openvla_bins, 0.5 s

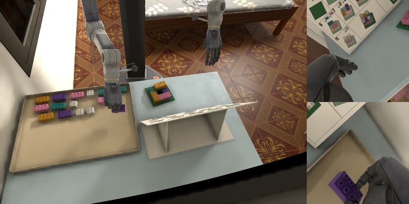R -180 25 883, -23 58 78, 26 81 -53, 13, tips 21 26 124, 15 66 125, 6 43 65, -10 41 58, -21 41 52. L 285 -253 1018, -3 54 84, -3 -84 54, 96, tips 15 12 123, 21 -106 124, 4 -106 125, -12 -107 122, -28 -104 102. Base. Camera 836, 4 -55 -84

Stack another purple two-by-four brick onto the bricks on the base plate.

211 93 144 130 121 119 1 127 128 128 128 128 128 128 129 127 127 129 127 128 128 128 128 128 128 128 128 128 255 128 128 128 128 128 128 128 128 128 128 128 128 128 128 128 128 128 128
